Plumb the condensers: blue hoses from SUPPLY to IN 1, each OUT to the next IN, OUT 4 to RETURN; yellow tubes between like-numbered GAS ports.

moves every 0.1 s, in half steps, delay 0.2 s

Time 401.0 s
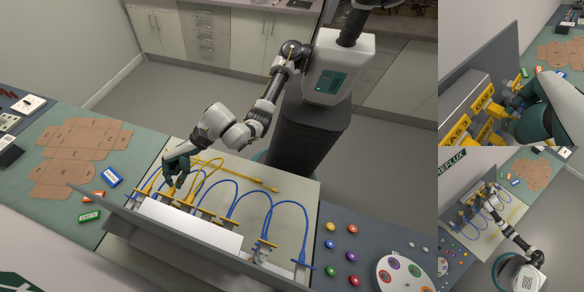C555 R464628309487575435402500520000t514538624i516556625m506544569r490540560l479539555e534647379

Rm500500497l500501498
Rt503517494i503482493m500500497l500501498
Rr500501499
R505502474498496499500i503483493
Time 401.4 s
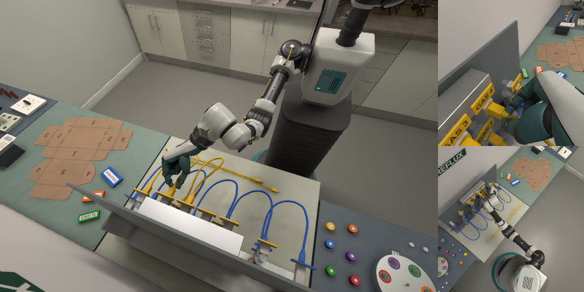C555 R464628309486575435402499520000t514538624i516556625m506544565r490541557l478540552e534647378

R506500487498498499500t503508497i502491497m500500502r500500502l501500501
R508496501500500500500t502495500i500504500m500499508r500499504l501498505
R510492507t502488501i499511501m500499506r500499508
R510482513t502486501i499511500l500499503
R508460521t500491501i499509500m500500502l500500502
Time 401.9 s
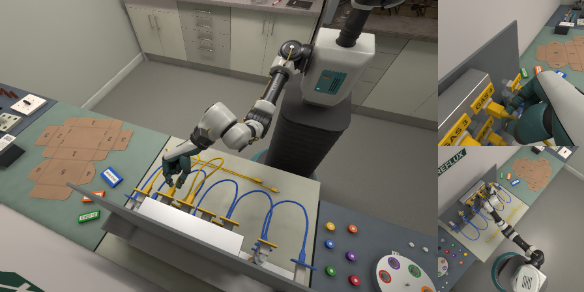C555 R465628309486575436402499520000t514538623i516558625m507544567r490541559l479540553e534648379

R499450537499498502500m500500502r500500502l500500502
R478472565499496506500i500501500m500500502
R456504590502492510500i500498500m500500502l500500502
R446526603504490511500m500500502
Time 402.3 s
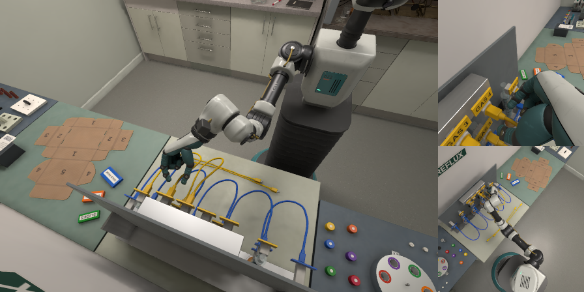C555 R465622312487575435402499519016t515525625i515570625m507543571r490540565l479539557e532647379

R450532609506488511500
R467534614512482516500
R488538613522476520500
R505550603531474518500
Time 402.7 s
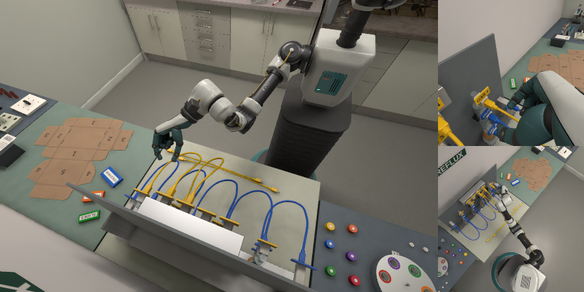C555 R454627334485576436401491512015t515525625i515568625m507543574r490540566l478539559e518657397

R512562591536474512500
R510580577540480504500
R501592566538488497500
R489600559534498491500
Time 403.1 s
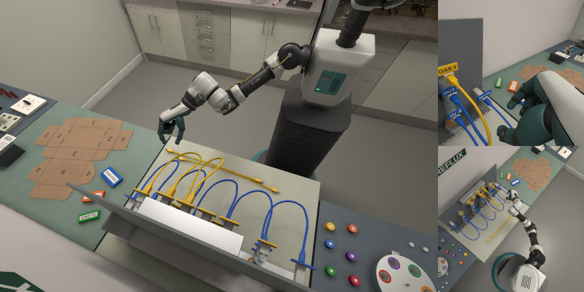C555 R453638356485586451403478491015t515525625i515568625m507543574r490540566l478539559e504663434

R480594555527508488500
R477580547520512489500
R479560537515512491500
R488536523510508493500
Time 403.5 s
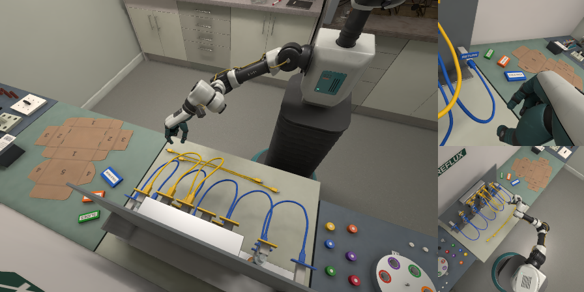C555 R452660370491596473402486484015t515525625i515568625m507543574r490540566l478539559e500656457

R494520513506506496500
hold
R502498501
hold
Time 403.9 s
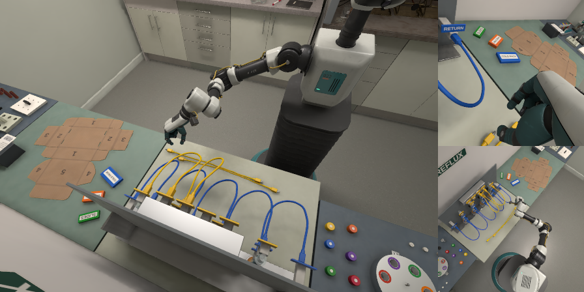C555 R448670377494598481401492489015t515525625i515568625m507543574r490540566l478539559e500656460

hold
hold
hold
R502496496
hold
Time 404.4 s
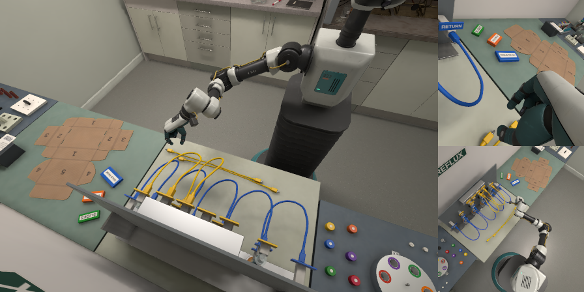C555 R448670377494598482401492490015t515525625i515568625m507543574r490540566l478539559e500656460

R503498497
hold
hold
hold
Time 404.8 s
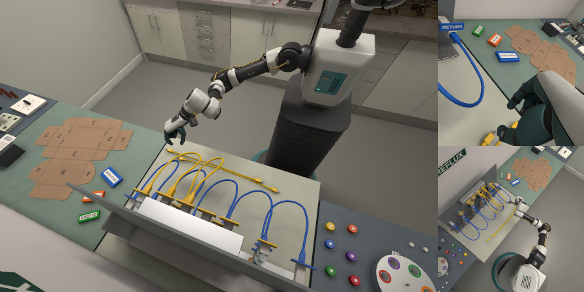C555 R448670376494598482401492490015t515525625i515568625m507543574r490540566l478539559e501657459

B500504500
B500514500
B500528500
B500542500
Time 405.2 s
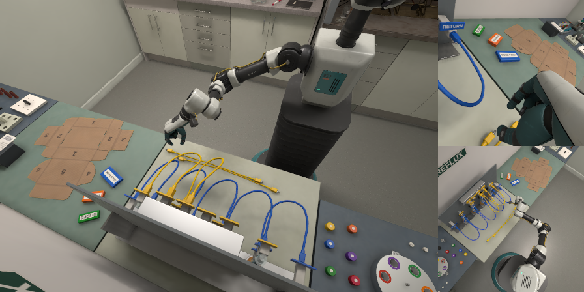C555 R448671376495598481401493490015t515525625i515568625m507543574r490540566l478539559e501657459

B500552500
B500559500
B500561500
B499561500
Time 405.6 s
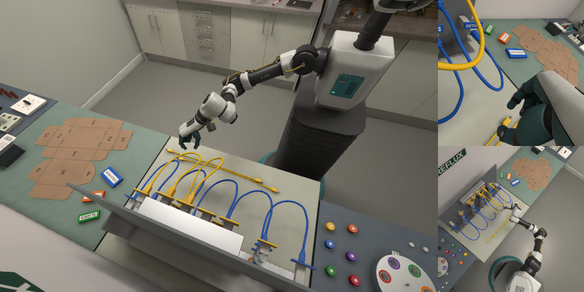C555 R467670369494598482401492490015t515525625i515568625m507543574r490540566l478539559e516658452

R497498501 B499555500
B500548500
B500539500
B500525500
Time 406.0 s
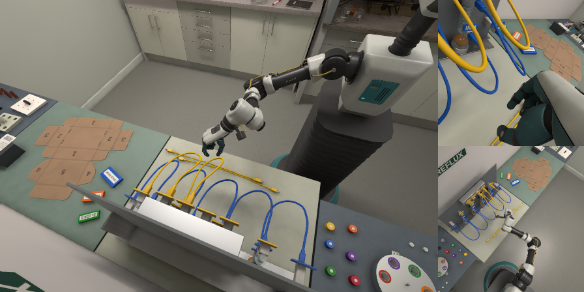C555 R490670359494598482401492490015t515525625i515568625m507543574r490540566l478539559e540657443

B500511500
hold
hold
hold
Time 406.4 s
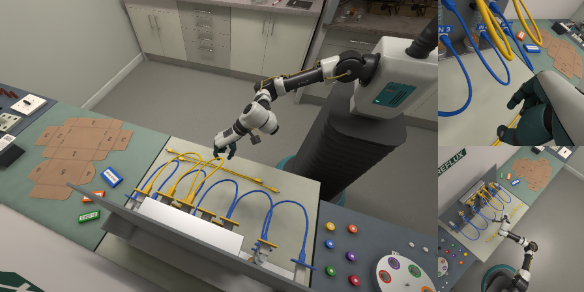C555 R499670356494598482401492490015t515525625i515568625m507543574r490540566l478539559e551657439

hold
hold
hold
hold
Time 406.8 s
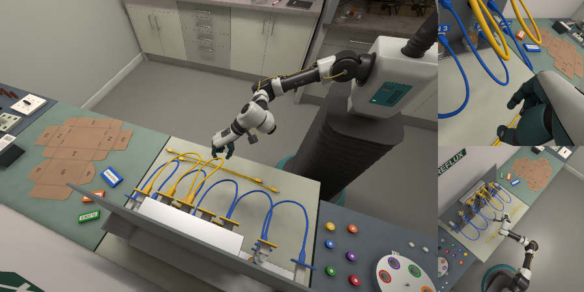C555 R498670356494598481401492490015t515525625i515568625m507543574r490540566l478539559e551657439

hold
R507500494501492498500
R516502489501480498500
R525506483500466496500
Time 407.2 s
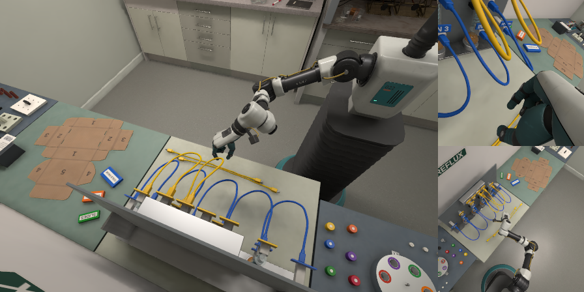C555 R498671356495598482401493489015t515525625i515568625m507543574r490540566l478539559e551657438

R532510477499454493500
R542516470498446490500
R552520466497442488500
R560526463493442486500
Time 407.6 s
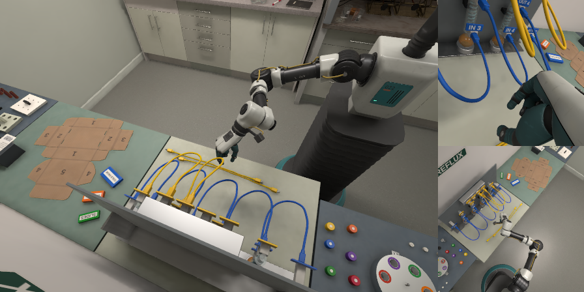C555 R504673352503598482407496463015t515525625i515568625m507543574r490540566l478539559e548647446

R566532464488442484500
R571538468481444479500
R578546473476448476500
R585558481471456472500
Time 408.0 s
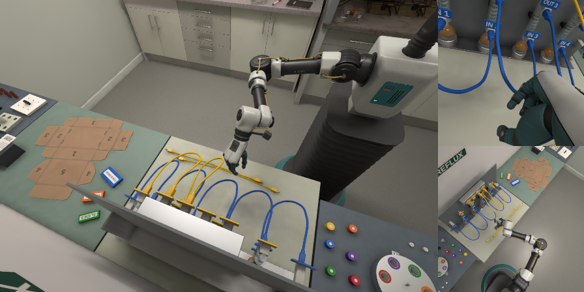C555 R517680345522596482431502427015t515525625i515568625m507543574r490540566l478539559e546635451

R591566488470464469500
R581560499475474472500
R568548504482484477500
R546532505489492484500
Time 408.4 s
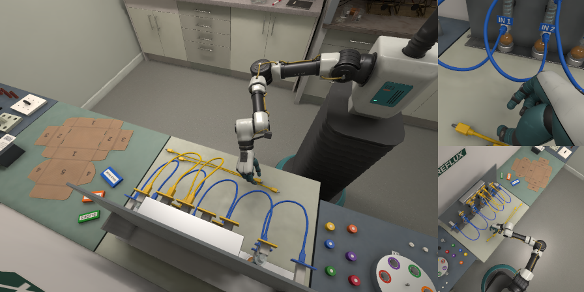C555 R536693341548584474456497410015t515525625i515568625m507543574r490540566l478539559e548641452

R527516503495496491500
R514506502
hold
hold
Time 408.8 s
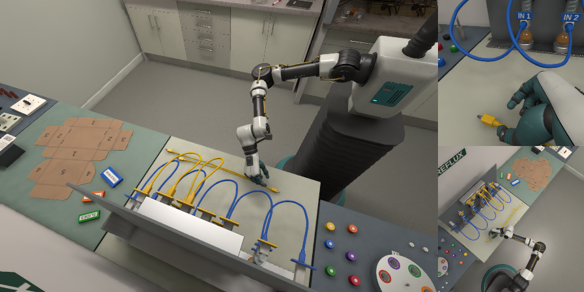C555 R545699342557577471461495408015t515525625i515568625m507543574r490540566l478539559e551647454

hold
R514506493499504497500
R526516485499510497500
R538526479499512497500
R540530478499510497500
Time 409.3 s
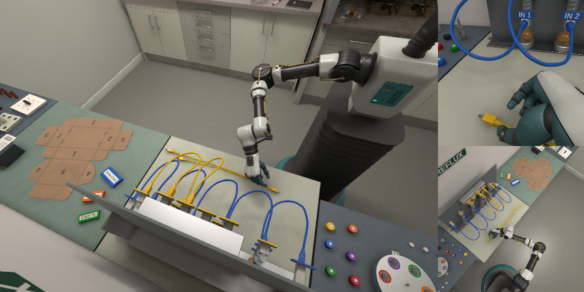C555 R546700342558576471460495408015t515525625i515568625m507543574r490540566l478539559e552649454

R529528484498506499500
R513524490
R503520497
R503514499t500502500
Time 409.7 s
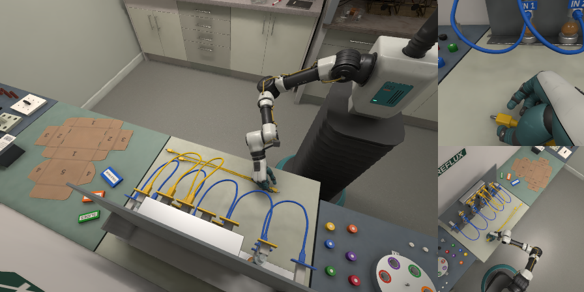C555 R553706338557575466454495411015t515525625i515568625m507543574r490540566l478539559e561666453

R502508501t501508498i501494499r500500499
R503504499t500505500i500496500r499500500
Rt500504500i500497500
R505500498t499502501i500497501r500500501
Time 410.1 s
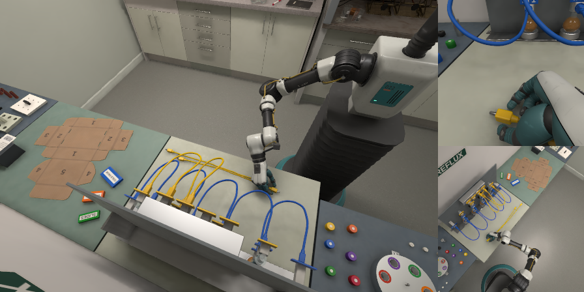C555 R553710337557575466454495411012t516528624i515567625m507543574r490540566l478539559e563670452

Rt499503500i500496500
Rt498504500i500495500
Rt499502500i500499500
Rt500511497i502489497m500500499r500500499
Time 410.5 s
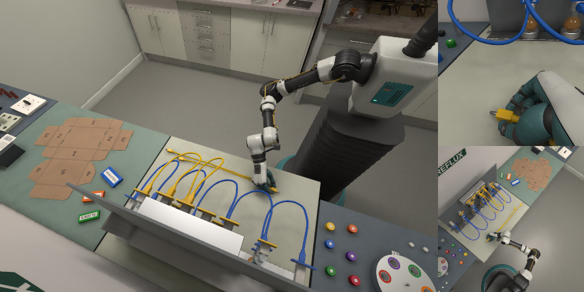C555 R553710337557575466454495411005t516533624i515562626m507543574r490540566l478539559e564670451

R503496499t501521492i504478491m500500497r500500497l501500497
R503480499t502529487i506471486
R503458499t502525489i505474488m500500497r500500497
R501436498500502500500t500517493i503483493m500500497r500500497l501501498
R500420496499504502500t500511496i502487496m500500497r500500497l501501498
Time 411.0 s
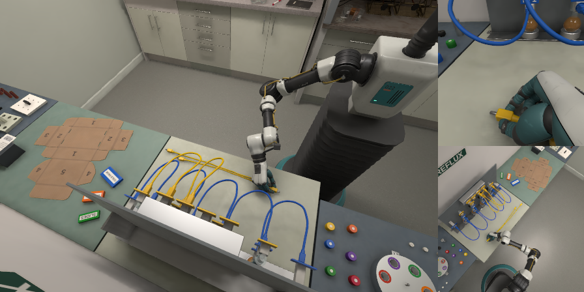C555 R553709337557575466454495411001t516535624i516560625m507543571r490540564l479539557e563669452

R500408485498508504500m500500497r500500497l500500498
R501400474498514505500i502488496m500500497r500500497l500500498
R500398465495520507500i502487495m500500497l500500498
R499396462493522506500m500500497r500501497l500501498
